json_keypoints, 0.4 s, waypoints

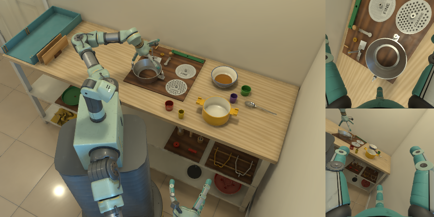R 379 -343 397, 37 92 -10, 93 -37 -3, 142, tips 0 -82 147, 71 41 147, -71 41 147. L 258 608 182, 39 24 -89, 41 -91 -7, 142, tips 0 108 127, 96 -55 129, -96 -55 129. Base. Camera 255 -780 1421, 3 62 -78, 100 -7 -2
{"right": {"points": [335.0, -454.0, 409.1, 304.0, -312.9, 399.7, 454.3, -373.3, 394.0], "thumb": [0.0, -81.8, 146.7], "index": [70.7, 40.8, 146.7], "middle": [-70.7, 40.8, 146.7]}, "left": {"points": [211.1, 578.7, 288.0, 291.5, 534.3, 176.1, 225.5, 681.9, 187.5], "thumb": [0.0, 108.5, 127.2], "index": [95.9, -55.3, 128.8], "middle": [-95.9, -55.3, 128.8]}, "base": [0.0, 0.0, 0.000]}

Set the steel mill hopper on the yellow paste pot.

{"right": {"points": [335.8, -453.6, 409.1, 304.8, -312.5, 399.6, 455.1, -372.9, 394.0]}, "left": {"points": [228.4, 620.8, 255.5, 269.4, 551.6, 135.1, 186.7, 691.0, 135.9], "thumb": [0.0, 108.7, 127.0], "index": [95.0, -54.9, 128.7], "middle": [-95.1, -54.9, 128.7]}}
